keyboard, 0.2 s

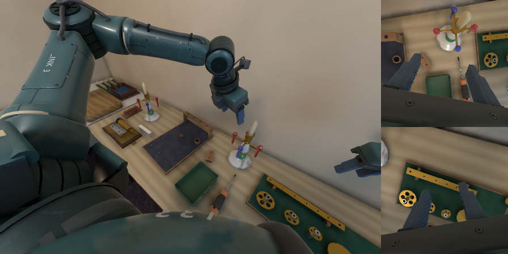R 456 337 189, 6 97 25, 98 0 -22, 44. L 143 264 359, 37 91 20, 46 1 -89, 70. Base. Head 32 42. Camera 577, 0 67 74, 100 0 0

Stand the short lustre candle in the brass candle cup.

esc
